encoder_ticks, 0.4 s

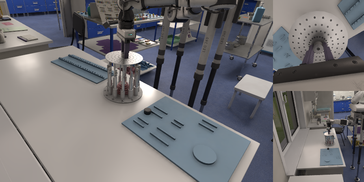R joints -62 108 89 128 75 80 -41, 618 -19 214, 1 1 -100, -40 -92 -1, 28. Torso joints 647. Base. Camera 1184 569 529, -64 -56 -53, -69 72 7
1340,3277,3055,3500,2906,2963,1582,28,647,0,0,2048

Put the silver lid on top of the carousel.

1349,3274,3064,3509,2914,2956,1566,0,647,0,0,2048
